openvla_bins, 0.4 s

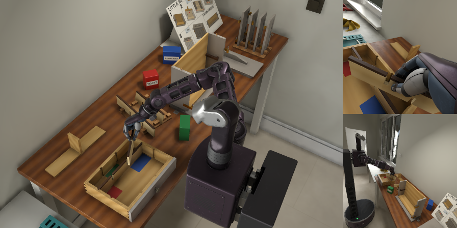R -161 98 1631, -6 91 41, -99 -9 6, 3, tips 13 32 105, 20 47 106, 5 48 105, -9 35 47, -18 35 43. Base. Camera 1396, 2 -69 -72

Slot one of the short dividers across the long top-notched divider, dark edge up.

120 151 105 129 87 85 0 128 128 128 128 128 128 128 128 128 128 128 128 128 128 128 128 128 128
